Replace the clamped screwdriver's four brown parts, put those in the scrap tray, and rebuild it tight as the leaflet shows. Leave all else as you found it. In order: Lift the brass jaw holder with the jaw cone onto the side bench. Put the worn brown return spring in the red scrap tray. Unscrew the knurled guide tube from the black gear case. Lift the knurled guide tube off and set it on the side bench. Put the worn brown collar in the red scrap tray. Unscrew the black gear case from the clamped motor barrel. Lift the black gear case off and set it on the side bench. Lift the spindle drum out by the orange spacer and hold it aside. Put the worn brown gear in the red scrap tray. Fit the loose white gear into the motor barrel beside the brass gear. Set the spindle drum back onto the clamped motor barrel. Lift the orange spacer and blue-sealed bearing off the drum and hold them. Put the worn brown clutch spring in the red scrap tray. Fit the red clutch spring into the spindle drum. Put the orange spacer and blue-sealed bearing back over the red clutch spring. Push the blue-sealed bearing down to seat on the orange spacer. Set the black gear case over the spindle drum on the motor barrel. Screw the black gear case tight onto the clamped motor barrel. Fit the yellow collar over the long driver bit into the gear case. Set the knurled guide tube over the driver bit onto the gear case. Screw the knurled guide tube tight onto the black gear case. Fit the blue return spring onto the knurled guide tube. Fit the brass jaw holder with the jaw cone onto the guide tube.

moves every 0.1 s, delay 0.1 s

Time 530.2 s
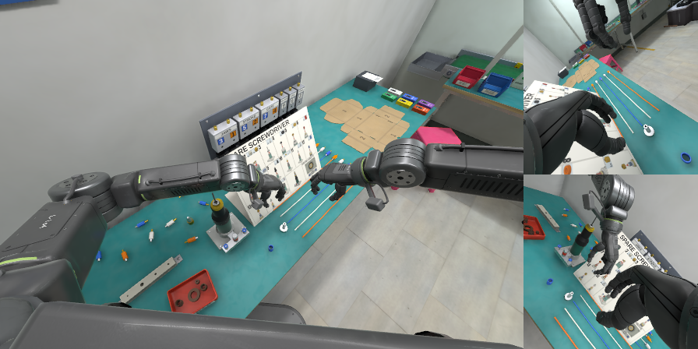C552 R542611319499600501417499556031t513518605i520561605m505561605r492534556l482533550e620543266 L509634325507599490421499439032t513483604i520439605m505438605r492466555l482467549e414587299 E504552

R508505492 L526556488507489506500
L516551492506492505500
L508543495504495503500
L502528497503497502500
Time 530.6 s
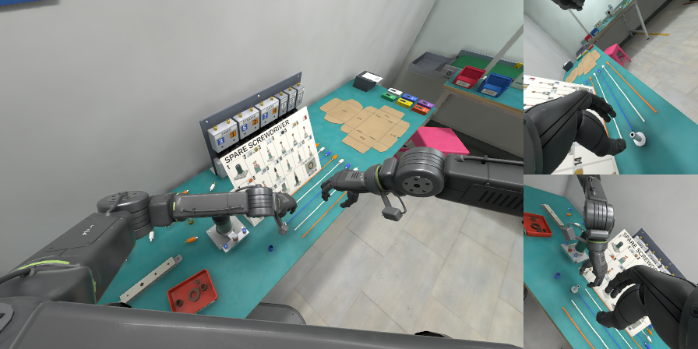C552 R547612315500600500417500556031t513518605i520561605m505561605r492534556l482533550e623547260 L519652322501600498429500429036t513485605i520436605m505436605r492466556l482467550e427601295 E504552

hold
hold
hold
hold
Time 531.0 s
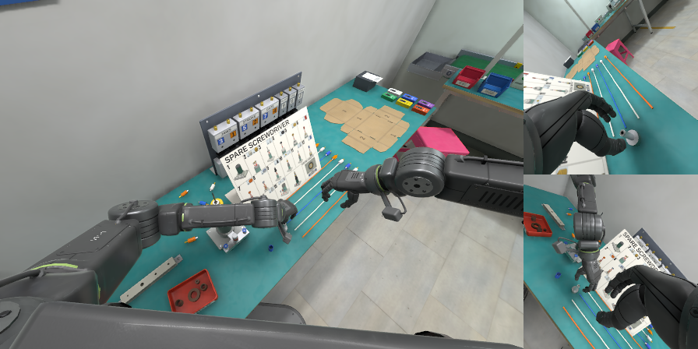C552 R547612315500600500417500556031t513518605i520561605m505561605r492534556l482533550e623547260 L520658321500600500431500428036t513485605i520436605m505436605r492466556l482467550e429603293 E504552

hold
hold
hold
R498499499
L498500500
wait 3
